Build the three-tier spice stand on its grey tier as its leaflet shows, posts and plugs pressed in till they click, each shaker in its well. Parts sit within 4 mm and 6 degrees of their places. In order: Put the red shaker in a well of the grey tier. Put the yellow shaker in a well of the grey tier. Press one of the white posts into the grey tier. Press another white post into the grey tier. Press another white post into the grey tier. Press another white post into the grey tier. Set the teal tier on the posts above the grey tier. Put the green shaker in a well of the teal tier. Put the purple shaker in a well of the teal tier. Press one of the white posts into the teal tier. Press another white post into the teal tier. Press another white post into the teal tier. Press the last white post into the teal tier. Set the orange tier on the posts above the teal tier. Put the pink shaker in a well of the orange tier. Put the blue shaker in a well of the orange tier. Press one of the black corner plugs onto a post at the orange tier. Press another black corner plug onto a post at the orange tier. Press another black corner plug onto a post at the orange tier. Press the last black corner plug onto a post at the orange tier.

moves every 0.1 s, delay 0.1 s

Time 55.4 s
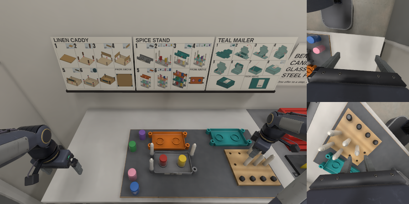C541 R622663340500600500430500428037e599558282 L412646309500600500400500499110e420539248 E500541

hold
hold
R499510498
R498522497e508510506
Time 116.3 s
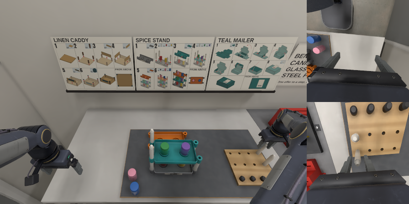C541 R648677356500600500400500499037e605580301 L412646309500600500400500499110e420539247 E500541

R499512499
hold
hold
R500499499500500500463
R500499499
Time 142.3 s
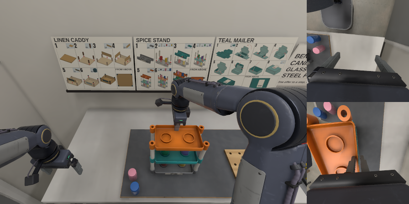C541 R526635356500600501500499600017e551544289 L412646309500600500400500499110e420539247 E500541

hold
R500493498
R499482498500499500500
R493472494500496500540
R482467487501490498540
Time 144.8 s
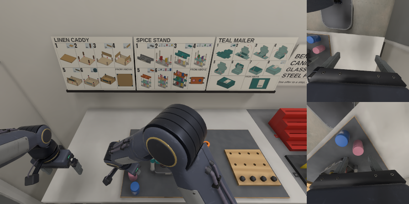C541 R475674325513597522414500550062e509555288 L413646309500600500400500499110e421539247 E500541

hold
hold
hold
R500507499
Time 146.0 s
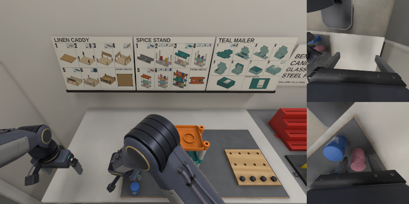C541 R474690325513597523413500549062e499565291 L413646309500600500400500499110e421539247 E500541

R501500500500500501460
R501500500500500501460
R501499499500500500460
hold
R500499499500500500460
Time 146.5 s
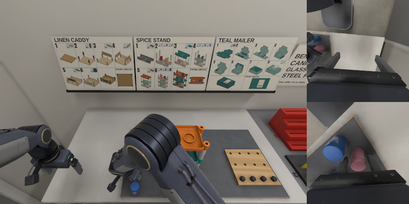C541 R474690325512597522413500549053e499565291 L413646309500600500400500499110e421539247 E500541

R501500499500500500460
R501498499500500500490
R501488499500500500490
R501474500500500500490
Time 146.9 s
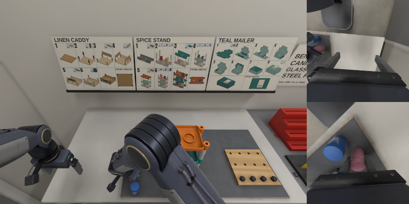C541 R474689325513597522413500549041e499565291 L413646309500600500400500499110e421539247 E500541

R501459500
R502449499e532472492
R503443499e536471491
R505444501
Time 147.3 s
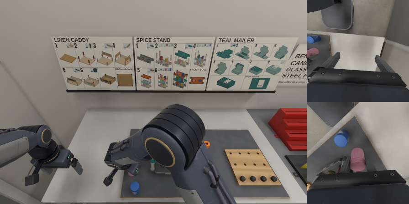C541 R475671325512597522413500549041e509555288 L413646309500600500400500499110e421539248 E500541

R506444502
R507444502
R508444503500500500500
R510444503
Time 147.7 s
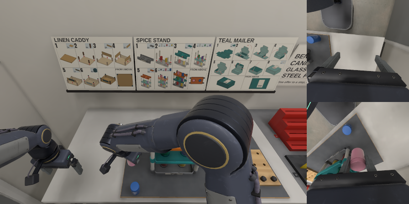C541 R477647326512597522413500549041e523545283 L413646309500600500400500499110e421539248 E500541

R513445505
R516447506
R521449508
R527452510
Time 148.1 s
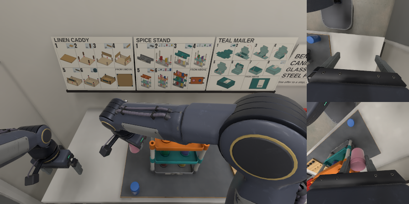C541 R482624329512597522413500549041e536540277 L413646309500600500400500499110e421539248 E500541

R534459514
R540469517
R546487520
R548505520
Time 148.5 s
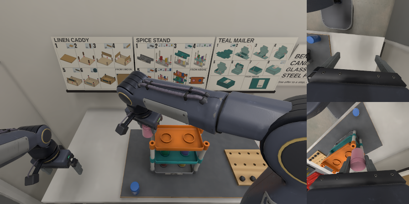C541 R497609336512597522413500549041e548537274 L412646309500600500400500499110e421539248 E500541

R541522517
R532531513
R520530507
R510522503
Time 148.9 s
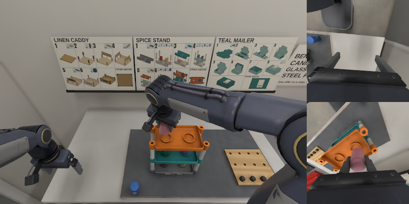C541 R513619343513597522413500549041e554538274 L412646309500600500400500499110e420539248 E500541

R503512500
hold
hold
R501499499
R501500499
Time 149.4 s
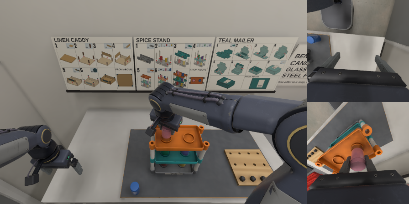C541 R514624344513597522413500549041e554538276 L412646309500600500400500499110e420539248 E500541

R501504498
R501509498
R501511498
R501511498
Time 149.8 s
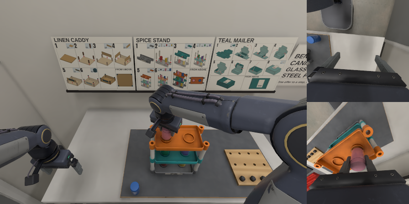C541 R514626344513597522413500549041e554538276 L412646309500600500400500499110e420539248 E500541

R501508499
R501505499
R500503499
R500502499
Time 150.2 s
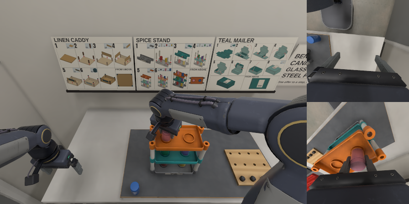C541 R514630343513597522413500549041e553539277 L412646309500600500400500499110e420539248 E500541

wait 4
R501500499500500500514
hold
hold
hold
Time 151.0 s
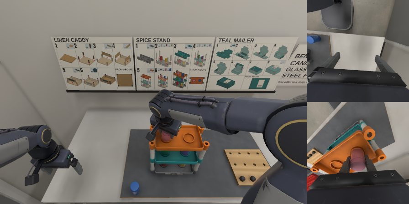C541 R514630344513597522413500549041e553539278 L412646309500600500400500499110e420539248 E500541

hold
hold
R501493498
R501483498
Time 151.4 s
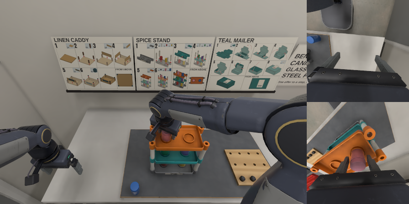C541 R514631344513597522413500549055e553539278 L412646309500600500400500499110e420539248 E500541

R498472496500498501507
R493463493498496501500
R485470485497494501500
R476487475497493501500
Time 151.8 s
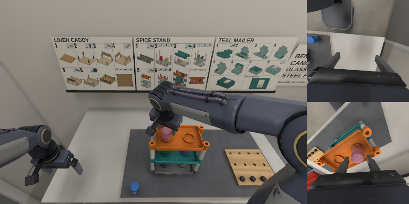C541 R513620342511597521412500547056e555538274 L412646309500600500400500499110e420539248 E500541

R470506469496492501500
R468520467496491501500
R468530467495491501500
R470535469495491501500
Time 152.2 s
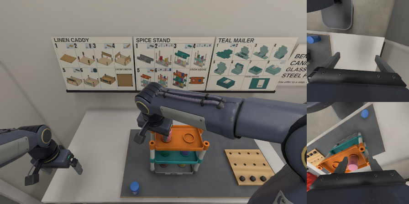C541 R501620331508598517407501536062e553537273 L412646309500600500400500499110e420539248 E500541

R473538472496491502500
R476540475496492502500
R478543476495491502500
R481545479495491501500
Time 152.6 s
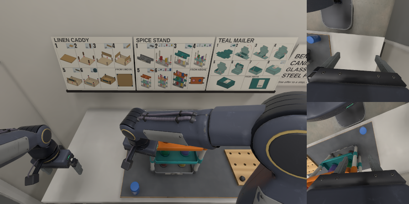C541 R489637319505599512403502524062e544539278 L412646309500600500400500499110e420539248 E500541

R483548481496491502500
R485549484496491502500
R490547488496491502500
R493548490496492501500
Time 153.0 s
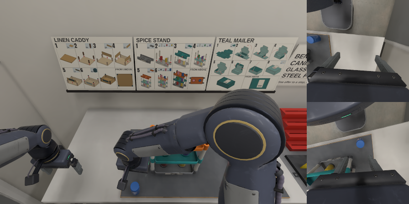C541 R481657311502600505401501510062e532544286 L413646309500600500400500499110e421539248 E500541

R496540493497493501500
R498529496498495501500
R500517498499497501500
R501507499
